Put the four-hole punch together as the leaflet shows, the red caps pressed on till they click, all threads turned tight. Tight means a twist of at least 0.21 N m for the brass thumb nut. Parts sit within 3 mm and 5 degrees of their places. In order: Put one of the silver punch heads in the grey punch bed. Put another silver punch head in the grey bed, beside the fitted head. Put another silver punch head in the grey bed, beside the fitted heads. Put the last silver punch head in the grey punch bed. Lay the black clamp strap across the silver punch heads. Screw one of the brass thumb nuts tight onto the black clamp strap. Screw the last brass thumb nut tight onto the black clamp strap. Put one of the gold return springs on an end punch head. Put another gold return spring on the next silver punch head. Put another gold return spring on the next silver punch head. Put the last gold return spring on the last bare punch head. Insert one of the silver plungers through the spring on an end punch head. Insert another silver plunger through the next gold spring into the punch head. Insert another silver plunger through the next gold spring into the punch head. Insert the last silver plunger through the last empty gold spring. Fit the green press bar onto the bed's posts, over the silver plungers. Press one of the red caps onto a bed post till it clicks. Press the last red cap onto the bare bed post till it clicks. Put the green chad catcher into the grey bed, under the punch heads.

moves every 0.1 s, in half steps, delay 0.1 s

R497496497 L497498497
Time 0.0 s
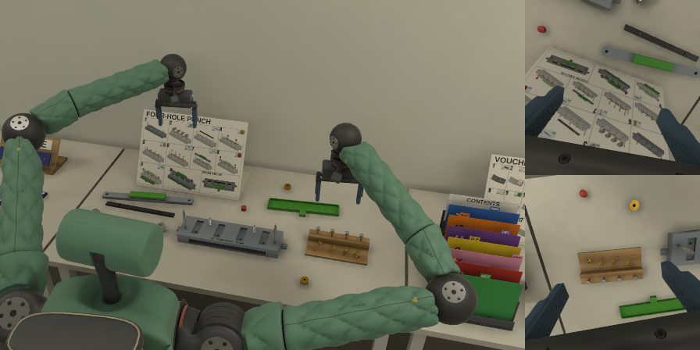C536 R561752565500600500400500510110e611738457 L431743657500600500400500510110e330707581

R497494497 L497494497
R497486497e498484507 L497486497e515498508
R497474497e498472507 L497474497e515484508
R497464497e498460507 L496464498e515474508
R497458497e498456507 L496456498e516470507
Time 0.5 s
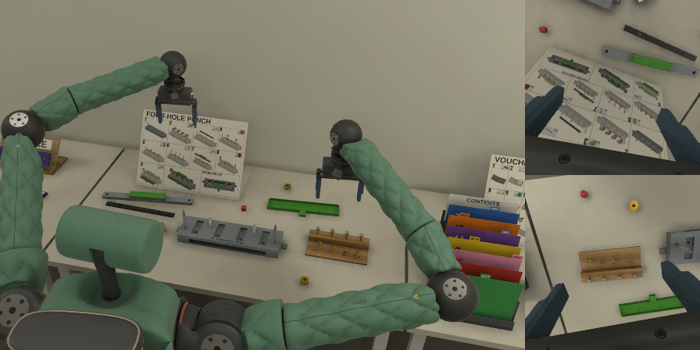C536 R561749565500600500400500510110e611735457 L431740657500600500400500510110e330704581

R497446500e498450510 L499448498e519466507
R497444500e498448510 L499446498e519464507
R497452497e498450507 L497454497e516466507
R497456497e498452507 L497456497e515466508
R497456497e498452507 L497456497e515466508
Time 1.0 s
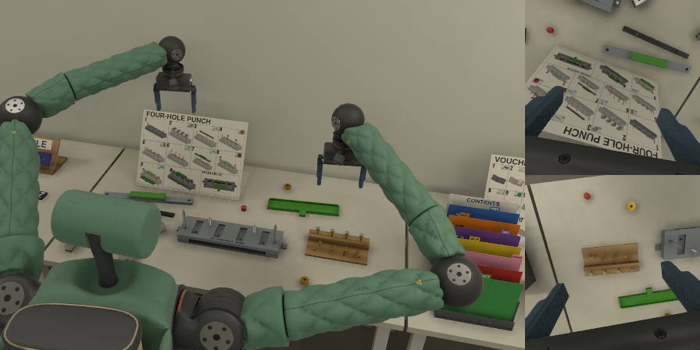C536 R561736565500600500400500510110e611724457 L431727657500600500400500510110e330693581

R499454498e498452507 L497454497e515466508
R499452498e498450507 L497454497e516466507
R497456497e498454507 L496458498e516468507
R496460498e499456508 L496460498e515470508
R496458498e499454508 L497458497e516468510
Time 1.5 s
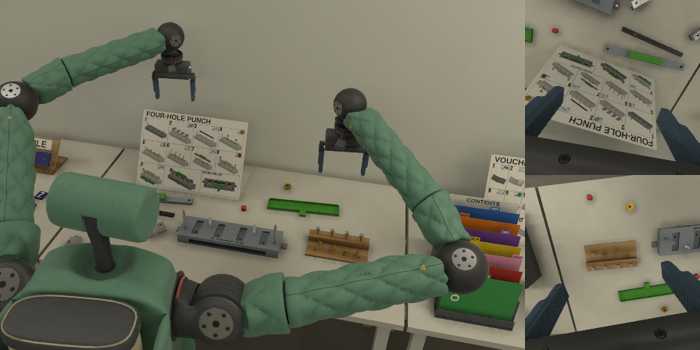C536 R561725565500600500400500510110e611712457 L431716657500600500400500510110e330682581

R497454497e498450507 L499454498e518464509
R497452497e498450507 L497454497e518464509
R497452497e496450508 L497452497e516466507
R497454497e496450508 L497454497e518466509
R497456497e498452507 L497456497e518466509
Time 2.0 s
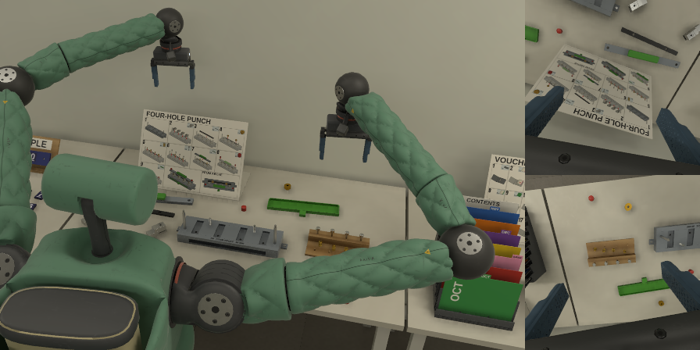C536 R561714565500600500400500510110e611701457 L431704657500600500400500510110e330670581

R497456497e499452508 L496458498e516468510
R496452498e498448510 L496452498e518464509
R496454498e498450510 L497454497e518466509
R497462497e498454507 L497462497e516468510
R497472497e500462506 L497474497e515476511
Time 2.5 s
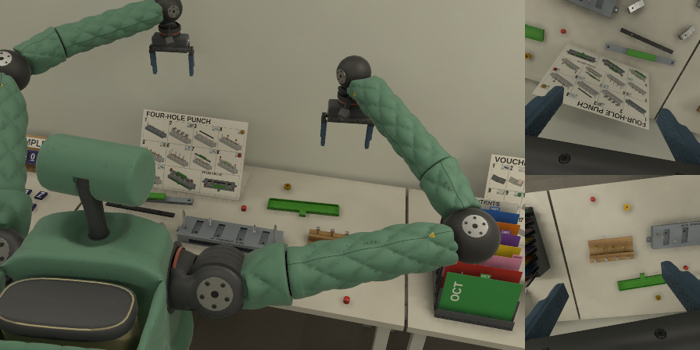C536 R561702565500600500400500510110e611690457 L431693657500600500400500510110e330659581

R497482497e498474507 L497484497e516490510
hold
hold
hold
hold
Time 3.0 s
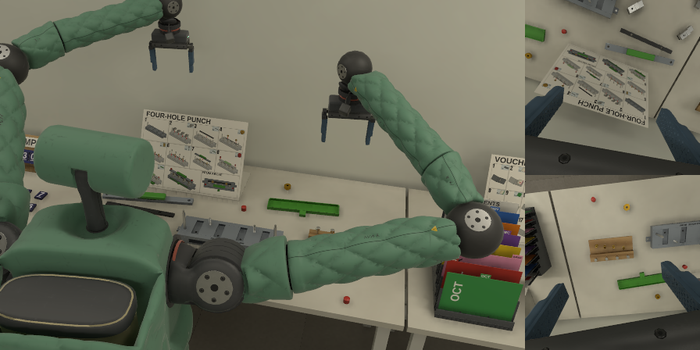C536 R561700565500600500400500510110e611686456 L431691657500600500400500510110e330655581

hold
B500498498
B499490492
B497478484
B496469477
B495464473
